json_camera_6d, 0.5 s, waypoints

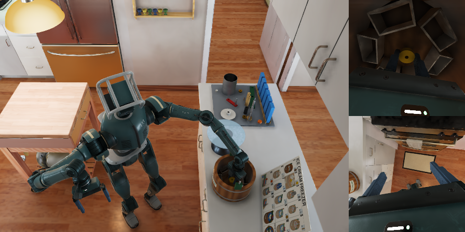R -348 392 1189, 27 86 44, -92 36 -13, 110. L 353 386 1629, -8 72 69, 51 62 -59, 36. Base. Camera 1507, 0 -68 -73
{"right": {"position": [-0.348, 0.392, 1.189], "rotation": [0.275, 0.369, -0.888, -0.922, 0.364, -0.134], "gripper": 0.110}, "left": {"position": [0.353, 0.386, 1.629], "rotation": [0.856, -0.301, 0.420, 0.510, 0.624, -0.592], "gripper": 0.036}, "base": [0.000, 0.000, 0.000]}

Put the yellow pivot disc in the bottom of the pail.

{"right": {"position": [-0.348, 0.392, 1.189], "rotation": [0.274, 0.369, -0.888, -0.922, 0.364, -0.134], "gripper": 0.110}, "left": {"position": [0.352, 0.400, 1.645], "rotation": [0.858, -0.298, 0.419, 0.507, 0.622, -0.596], "gripper": 0.033}, "base": [0.000, 0.000, 0.000]}
